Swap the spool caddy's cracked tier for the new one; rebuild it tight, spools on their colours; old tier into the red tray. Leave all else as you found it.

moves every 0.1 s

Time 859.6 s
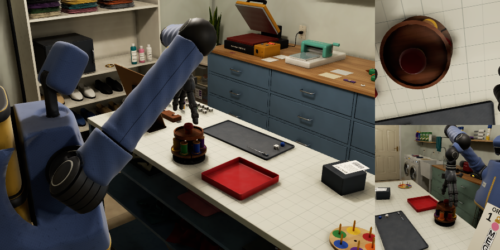C523 R502674710500600501458499591152t500408677i515590678m485590678e511570599

R499499500t500501500i500499500m500499500
R499499499500503500500t500505500i500495500m500495500
R499499497500508500500t500503500i500499500m500499500e500499499
R500499496500511500500t500509503i500493502m500493502
R500498495500512500500t500503500i500497500m500497500
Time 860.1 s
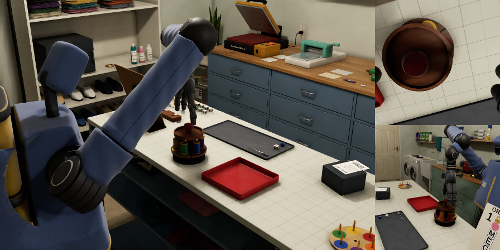C523 R502674708500600501469499595147t500415678i515585679m485585679e511569598

R500498495500512500500t500510499i500490499m500490499e500498497
R500499496500511499500i500492498m500492498e493491496
R499498496500511499500t500508499i500491499m500491499e495493497
R500498495500512500500t500506500e502499497
R501499495500512500500t500506500i500489500m500489500
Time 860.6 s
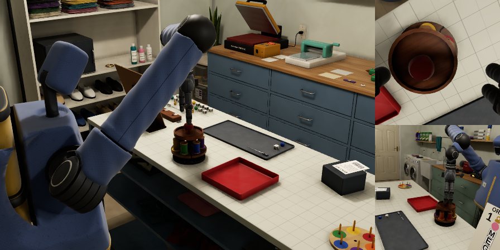C523 R503673706500600501491499600123t500427677i515572678m485572678e510567596

R501499495500511500500t500506500i500494500m500494500
R500499496500511500500t500507499i500488500m500488500
R499498496500512500500t500507499i500494500m500494500
R499498495499512500500t500507500i500488500m500488500e501500498
R499499495499511500500t500507500i500494500m500494500e494493497
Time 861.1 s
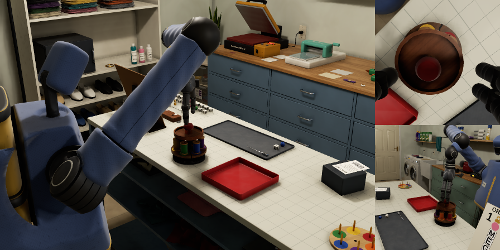C523 R503673703500600500513500599097t500438676i515557678m485557678e513568593

R499499496500511500500t500507500i500489500m500489500e495493497
R500498496500512500500t500508500i500494500m500494500e501499497
R501498496500512500500t500508500i500489500m500489500
R501499495500512500500t500508500i500494500m500494500
R500499495500512500500t500511500i500489500m500489500
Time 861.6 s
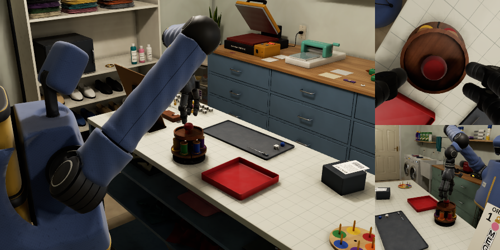C523 R504673701500600500535500594073t500450676i515545678m485545678e513567591

R500499496500511499500t500512500i500495500m500495500
R499499497500508499500t500505500i500495500m500495500
Rt500505500i500497500m500497500
Rt500506499i500494499m500494499
Rt500516497i500488498m500488498
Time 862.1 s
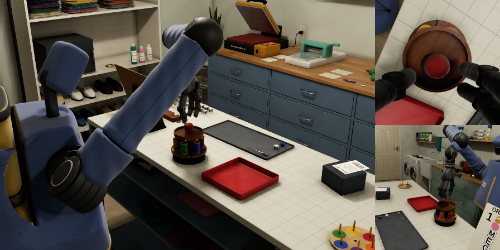C523 R504673700500600500543500590052t500462676i515537678m485537678e515568590

Rt500504500i500497500m500497500
Rt500496501i500503501m500503501
hold
R497498501
hold
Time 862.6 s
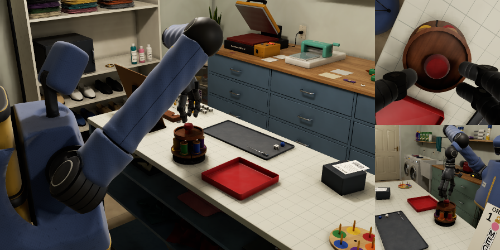C523 R504673700500600500543500590053t500462676i515537678m485537678e515568590

hold
R499501500
R498510500
R498520500
R498525500e509513506
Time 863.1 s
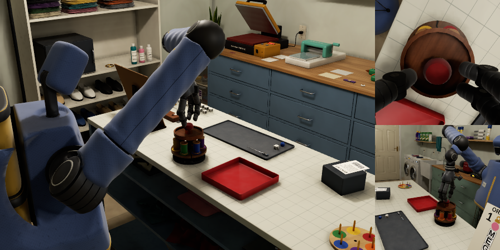C523 R504679700500600500543500590053t500461676i515537678m485537678e517570591

R498523500e508512506
R498513500500500500500e505508504
hold
hold
Rt500504500i500496500m500496500
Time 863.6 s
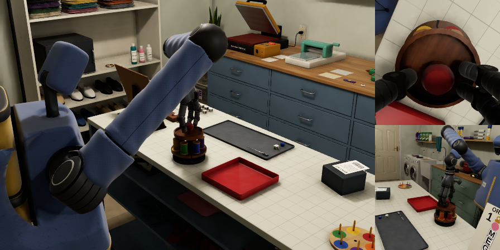C523 R503684700500600500543500590053t500461676i515537678m485537678e518573592

Rt500512500i500488500m500488500
Ri500488500m500488500
Rt500503499i500497499m500497499
Rt500511496i500494497m500493497
Rt500523491i500485494m500484494
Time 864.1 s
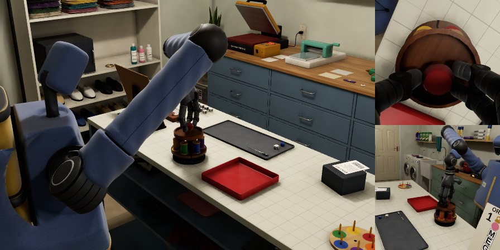C523 R503684699500600500543500590035t500470676i515527677m485528677e518573592

Rt500530488i500480493m500479493
Rt500528488
Rt500530488i500479494m500478493
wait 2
R499498501500480500500
R499498501499459501500e488488501
R499498501499450500500
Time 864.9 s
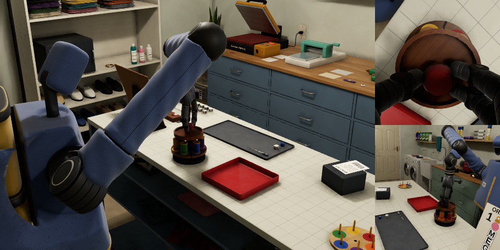C523 R503684699500600500516500599032t500471676i515525677m485527677e516571592

R499498501500449500500e482484501
R499498501500448501500
R499499501500447500500e480484502
R498499502500447500500
R498499502500447500500e478483504
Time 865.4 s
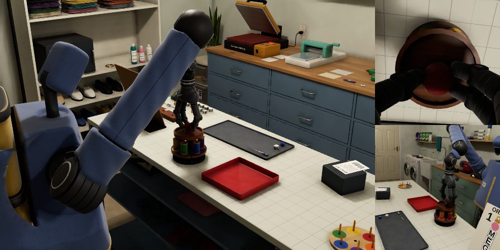C523 R504684699500600500428500569032t500471676i515525677m485526677e507562591

R498499502500447500500
R498499501500447500500
R498499501500446500500e476486504
R498499501500445500500
R497499501500445500500e474486506
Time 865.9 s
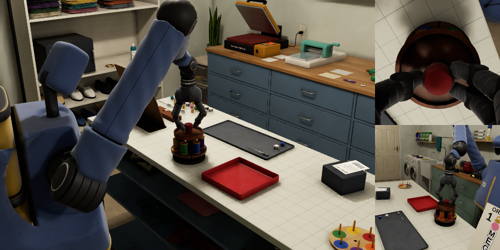C523 R504684699500600500403500477032t500471676i515525677m485526677e494553593

R497499501500445501500
R497499501500444500500e473489507
R497499501500444500500
R497499500500445500500e472491509
R497499500500444501500
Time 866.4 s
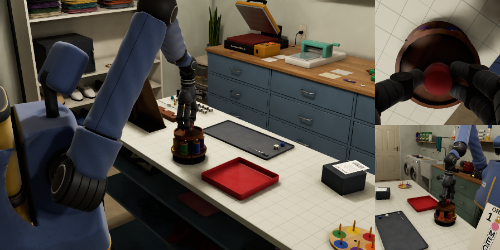C523 R504684700500600500469500405032t500471676i515525677m485526677e479546596

R497499500500444501500
R498499500500447500500
R498499499500452500500e487498506
R498499499500457500500e499501503
R499499499500458501500e503501501
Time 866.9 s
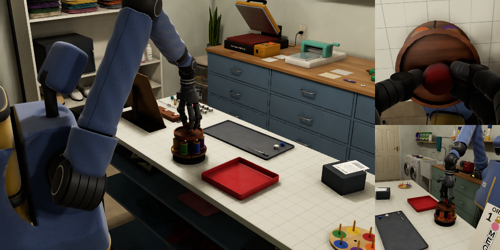C523 R504683700500600500558500418032t500471676i515526677m485527677e470544598

R499499499500458501500e505502501
R499499499500459500500e500501502
R499499499500459500500e502502502
R499499500500459500500e503502502
R499499500500461501500t500523492i500484495m500483495e505503501
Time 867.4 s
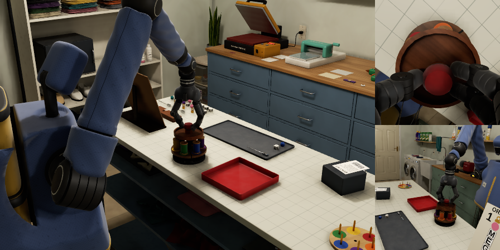C523 R503683700500600500598500482032t500471676i515525677m485527677e470544598

R499499500500475500500t500508498i500494499m500494499e507503500
Rt500499500i500501500m500501500
R500500500t500498500i500502500m500502500
Rt500498500i500503500m500503500
Rt500498500i500503500m500503500
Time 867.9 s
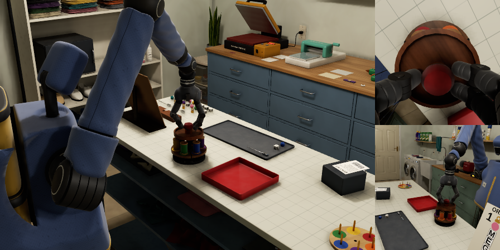C523 R503684700500600500600500504038t500468676i515528678m485529678e471544598

hold
Rt500498500
Rt500499500
Ri500503500m500501500
Rm500502500
Ri500503500
hold
R499499500500504500500t500499500
R499499500500523500500
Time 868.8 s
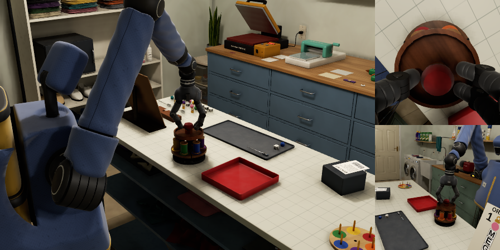C523 R504684700500600500600500502045t500466676i515533678m485533678e472544598

R498499500500543500500
R499499500500553500500
R499499500500555499500
R498499500500555499500
R498498500500555499500
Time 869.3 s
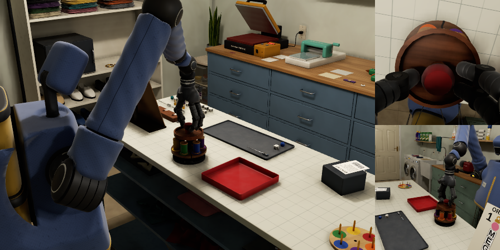C523 R503684700500600500561500421046t500465676i515533678m485533678e486549594

R499499500500555500500
R499499500500555500500e526516499
R498500500499555500500
R498499500499554499500
R499499500500553499500e522516501
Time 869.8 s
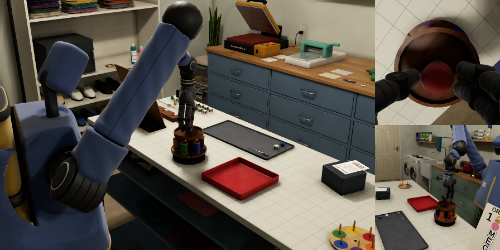C523 R503684700500600500465500407046t500465676i515533678m485533678e501557592

R499499500500552499500
R499499500500552499500
R498500501499553500500e519519503
R498499501499553500500
R498499500500552499500
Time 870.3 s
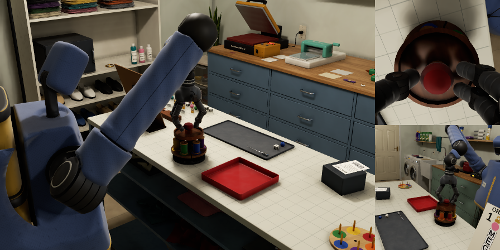C523 R503683700499600500402499478046t500465676i515533678m485533678e511566592

R499499500500551499500e517517502
R499499500500550500500
R498499501499550500500
R499500501499550499500e513518505
R498500501500550499500
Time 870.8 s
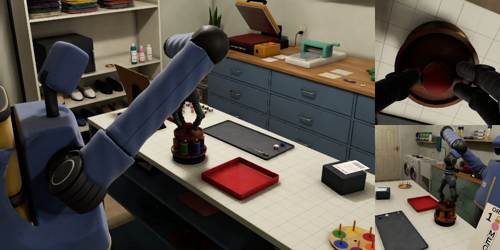C523 R504684700500600500425500566046t500465676i515533678m485533678e520575592

R498499500500550499500e512516502
R499499500500550500500
R499499500500550500500e511515503
R499499500500551499500
R498498500500551499500
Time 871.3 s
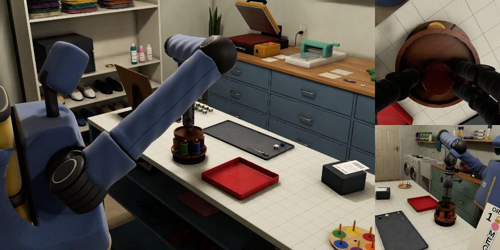C523 R504683699500600500509500600046t500465676i515533678m485533678e526583593

R498500501500539500500t500508500i500495500m500495500e506511503
R499500501500519500500t500509500e498499502
Rt500504500m500495500
Rt500498500i500496500m500495500
Ri500496500m500500501
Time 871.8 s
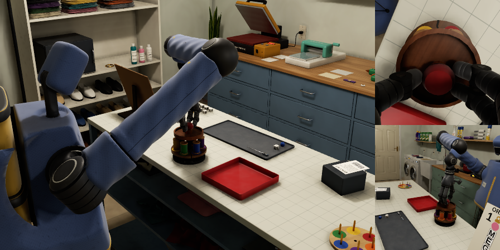C523 R503684699500600500544500590037t500468677i515528678m485528678e527584594

Rt500502500i500501500m500499500
Rt500515496i500493498m500492497
Rt500524492i500486495m500484494
Rt500520493i500487496m500486495
Rt500522492i500485495m500484495
Rt500525491i500483495m500481494
Rt500528489i500481494m500479493
Rt500531487i500479493m500477492
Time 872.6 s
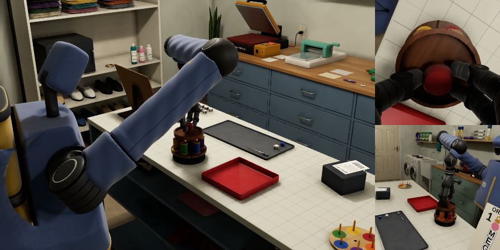C523 R503684699500600500544500590032t500471676i515525677m485526677e527584594

R499498501500489500500
R499498501500469500500e493490499
R499498501500454500500
R499498501500449500500e488485499
R499498501500448501500
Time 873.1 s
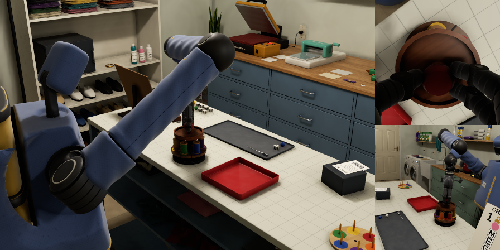C523 R504684699500600500488500599032t500471676i515525677m485526677e523579593

R499498501500448500500e487484499
R498498501500449500500
R498498501500449500500e485484500
R498498501500449500500
R498498501500448500500e484484501
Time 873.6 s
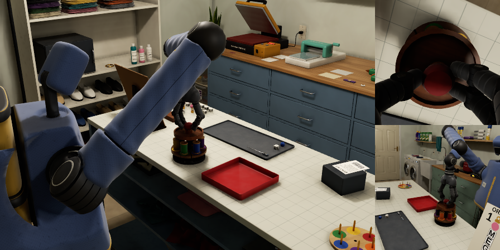C523 R504684699500600500412500548032t500471676i515525677m485526677e516570592

R498498501500447501500
R497498501500447501500e481483501
R497498501500447500500
R497498500500447500500
R497498500500446500500e480484502
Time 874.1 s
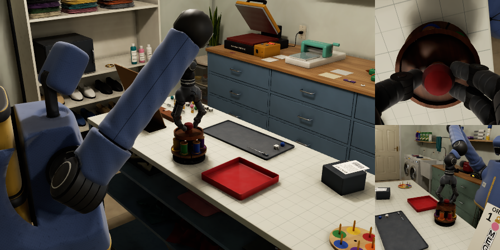C523 R504684699500600500411500455032t500471676i515525677m485526677e506561591

R497498500500446501500
R497498500500446501500
R497498500500447500500e476485504
R497498499500446500500
R497498499500445500500
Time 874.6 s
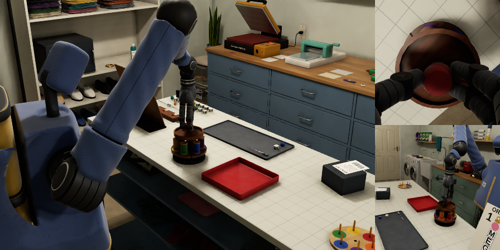C523 R504683700500600500489500401032t500471676i515525677m485526677e494553593

R497499499499444501500e473488506
R497499499499444501500
R498499499500444500500
R498499498500444500500
R498499498500444501500e472491509
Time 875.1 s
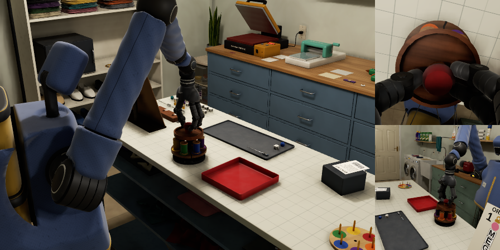C523 R503683700500600500580500440032t500471676i515525677m485526678e479546595

R499499498500444501500
R499499498500450500500t500521492i500485495m500484495
R499499498500470500500t500506498i500495499m500495499
R499499499500489500500t500499500i500501500m500501500e504502501
Rt500498500i500502500m500502500
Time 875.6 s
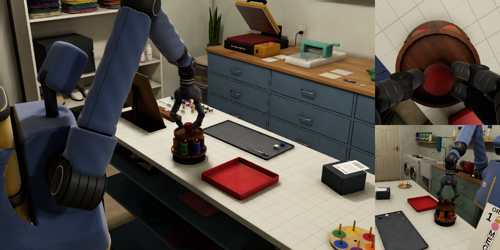C523 R503683700500600500600500504035t500470676i515527678m485528678e470543598

Rt500497500i500503500m500503500
R499499499t500497500i500504500m500504500
Ri500503500m500503500
Rt500499500i500503500m500503500
hold
Ri500502500
Rt500499500
hold
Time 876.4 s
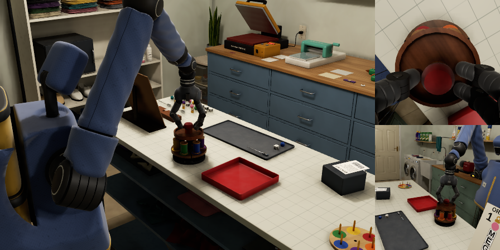C523 R503683699500600500600500504045t500466676i515533678m485533678e470544598

hold
R499499500500523500500
R499499500500546500500
R500499500500555500500
R499499500500555500500
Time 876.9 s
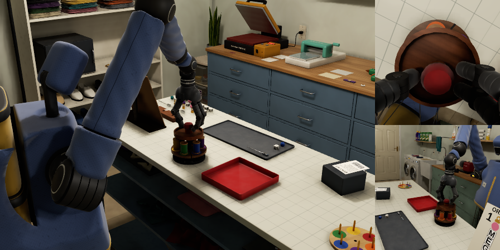C523 R504683699500600500582500443045t500465676i515533678m485533678e479546595

R498499500500555499500e526511496
R498498500499555499500
R498499500499555499500
R499499500500555499500
R499500500500554499500e524515498
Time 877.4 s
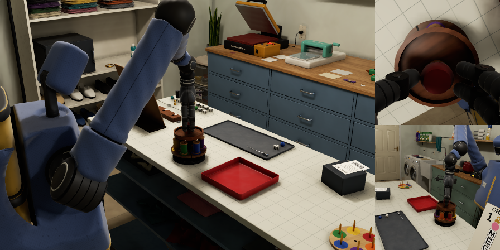C523 R503683699500600500494500400045t500465676i515533678m485533678e494553592

R499499500500553500500
R498499501500553499500
R499499501500553499500e521517502
R499499500499553500500
R498499500500552500500
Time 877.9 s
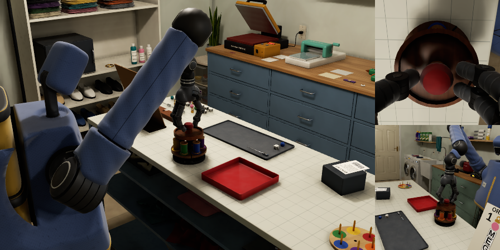C523 R504683699500600500413500451045t500465676i515533678m485533678e506561591

R498499501500552499500e519518503
R499499501499552499500
R499499500499551500500e516517504
R499500500500550500500
R499499500500550499500
